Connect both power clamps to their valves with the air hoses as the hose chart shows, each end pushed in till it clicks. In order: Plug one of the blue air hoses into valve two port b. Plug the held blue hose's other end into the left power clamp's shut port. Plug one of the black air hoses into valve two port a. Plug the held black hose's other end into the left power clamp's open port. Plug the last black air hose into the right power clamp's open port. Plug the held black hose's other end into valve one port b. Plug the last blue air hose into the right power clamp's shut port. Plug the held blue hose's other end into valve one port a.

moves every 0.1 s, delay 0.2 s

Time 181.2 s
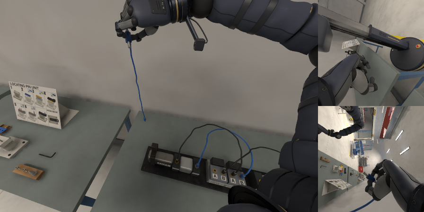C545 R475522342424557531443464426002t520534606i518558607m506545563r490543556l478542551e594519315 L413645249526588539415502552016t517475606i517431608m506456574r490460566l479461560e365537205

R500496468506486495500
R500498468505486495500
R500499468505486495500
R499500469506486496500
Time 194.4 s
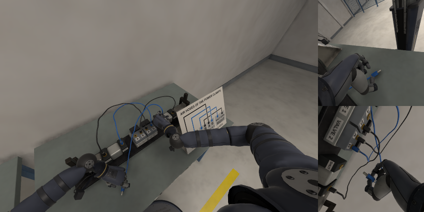C545 R505635369520518596402502520002t521534606i519557607m506545563r490543556l478542551e593595309 L451676283500599486400500504016t517475606i517431608m506456574r490460566l479461560e387611230

Rt500516490i503487493 L503520500500497500500
L501514500
L500508500
L500503500
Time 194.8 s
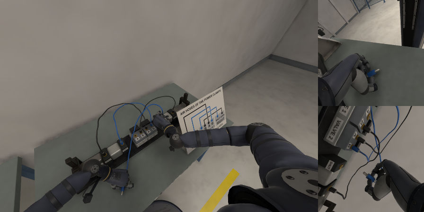C545 R505635369520518596402502520002t520534606i518558607m506545563r490543556l478542551e593595309 L453686283501599486400501498016t517475606i517431608m506456574r490460566l479461560e390614229

hold
Lt500495500i500505500
hold
Li500505500
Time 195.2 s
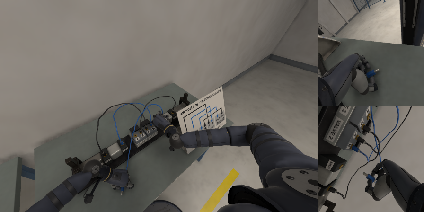C545 R505635369520518596402502520002t520534606i518558607m506545563r490543556l478542551e593596309 L453686283501599486400500498015t517474606i517432608m507456574r490460566l479461560e390614229

Li500505500
Li500505500
Lt500498500i500505500
Lt500497500i500505500
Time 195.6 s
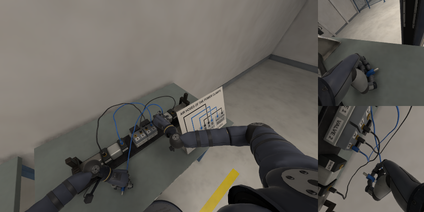C545 R505635369520518596402502520002t520534606i518558607m506545563r490543556l478542551e593596309 L453686283501599486400501498007t517470606i518440608m507456574r490460566l479461560e390614229

Lt500499500i500501500
Lt501498499i501502498m500500498r500500498l500499498
R498499500 L499500500t501494497i501506496m500500497r500500497l501500497
R495499501501500501500 L500496499t501488494i502511493m500500497r500500497l501500497
